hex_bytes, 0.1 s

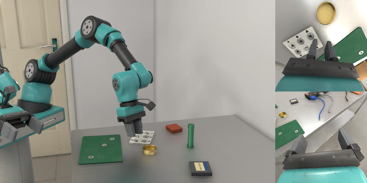R -352 385 892, 80 35 -49, -45 -18 -87, 94. L -19 473 1069, 18 97 -19, -75 0 -66, 25. Camera 1375, 0 28 96, 100 2 0

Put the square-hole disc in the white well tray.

7FF8027FF7FF8008000007FA9318187E080287CBB0
